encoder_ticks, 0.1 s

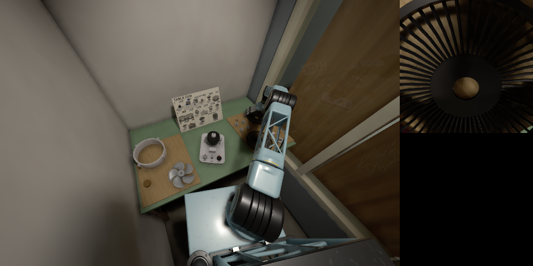R joints 35 76 4 45 -4 59 -97, 827 -496 801, 1 1 -100, 42 91 1, 152, tips 0 -118 157, 30 114 163, 0 118 160, -30 114 163. Torso joints 555. Base. Camera 14 191 1700, 61 -10 -78, -16 -99 0
2444,2910,2098,2560,2003,2722,948,152,0,-118,157,30,114,163,0,118,160,-30,114,163,555,0,0,2048

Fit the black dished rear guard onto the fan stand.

2444,2904,2098,2564,2003,2724,949,152,0,-102,167,30,107,167,0,107,167,-30,107,167,555,0,0,2048
